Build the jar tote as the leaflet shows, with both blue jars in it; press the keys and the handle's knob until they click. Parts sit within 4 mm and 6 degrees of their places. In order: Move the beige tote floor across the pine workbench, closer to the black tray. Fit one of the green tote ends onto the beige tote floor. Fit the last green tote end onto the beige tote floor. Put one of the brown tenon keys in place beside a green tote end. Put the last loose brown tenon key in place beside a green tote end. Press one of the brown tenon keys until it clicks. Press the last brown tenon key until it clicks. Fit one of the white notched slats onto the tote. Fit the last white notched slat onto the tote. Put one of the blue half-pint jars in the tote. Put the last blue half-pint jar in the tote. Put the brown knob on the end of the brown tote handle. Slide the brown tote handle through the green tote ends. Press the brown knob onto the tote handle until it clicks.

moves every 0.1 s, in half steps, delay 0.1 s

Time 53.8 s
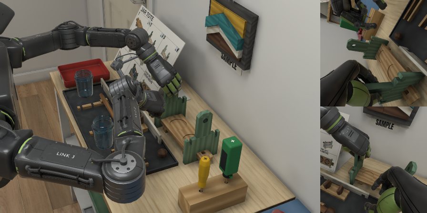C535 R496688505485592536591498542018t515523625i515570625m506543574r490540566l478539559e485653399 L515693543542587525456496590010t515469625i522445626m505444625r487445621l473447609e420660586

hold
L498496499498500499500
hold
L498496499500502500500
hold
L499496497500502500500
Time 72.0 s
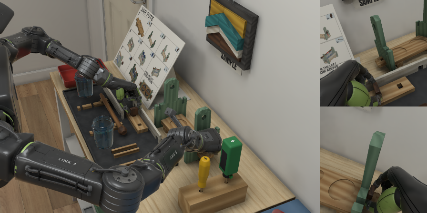C535 R543715493502591540590481540011t517529624i518566625m506545563r490543556l478542551e483662397 L482716550529591472410517460012t516472624i515435625m506456563r490458556l478458551e383670599

R498506499
R498506499
R499506497i505471488
R499510497
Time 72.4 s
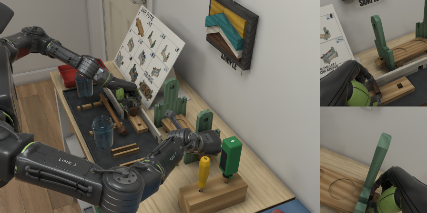C535 R543716493502591541590481540011t515529624i515566625m506545563r490543556l478542551e483663397 L481716550530591472410517460012t516472624i515435625m506456563r490458556l478458551e383670599

hold
R498508499500500500500
hold
hold
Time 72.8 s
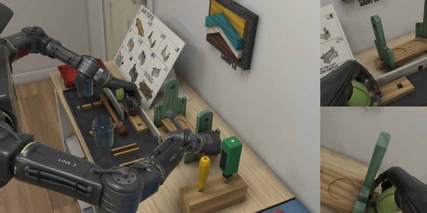C535 R543717492502591541590481539011t517530624i518567626m506545563r490543556l478542551e483663397 L481716550530591472410517460012t516472624i515435625m506456563r490458556l478458551e383670599

R498504499t502526490i502472488
R498500499t501523492i501474490
R501498498500500500500t501522492i502476491
R501494498t502521493i504477492
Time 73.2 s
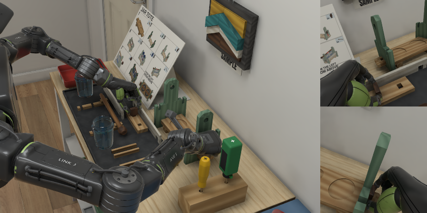C535 R543716493501591541590481540011t516530624i515566625m506545563r490543556l478542551e483663397 L482716550529591472410517460012t516472624i515435625m506456563r490458556l478458551e383670599

R499494497t501520493i504478492
Rt501520494i504479493
Rt501519494
Ri503480493
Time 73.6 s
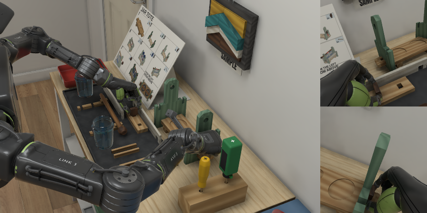C535 R543716493501591540590482540012t516529624i516566625m506545563r490543556l478542551e483662397 L482716550529591472410517460012t516473624i515435625m506456563r490458556l478458551e383670599

Rt500515496i501484495
Rt500505499i500495499
Rt500499500i500501500
Rt500497500i501503500
Rt500496500i501504500
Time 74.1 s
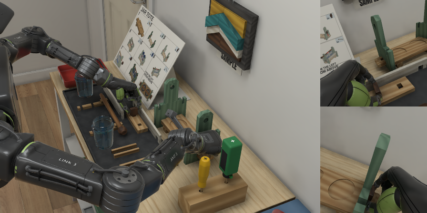C535 R543716492501591541590481540014t516527624i515568625m506545563r490543556l478542551e483662397 L482716550529591472410517460012t516472624i515435625m506456563r490458556l478458551e383670599

hold
Ri500501500
Ri500499500
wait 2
R502482494e503482499 L499482497
